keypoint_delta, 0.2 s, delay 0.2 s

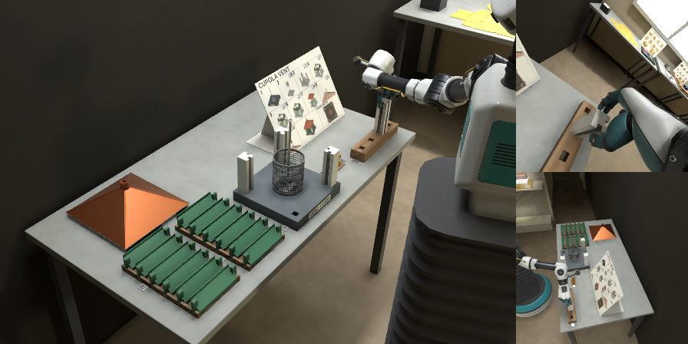R 476 1051 1922, 0 100 -1, 60 1 80, 49, tips 15 15 125, 23 79 125, 6 79 125, -10 40 66, -21 40 59. Base. Camera 1222, 0 58 81, 100 -1 0

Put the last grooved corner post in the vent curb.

R500504499503500506497499497t500505500i500495500m500495500r500500500l500500500 B500500500
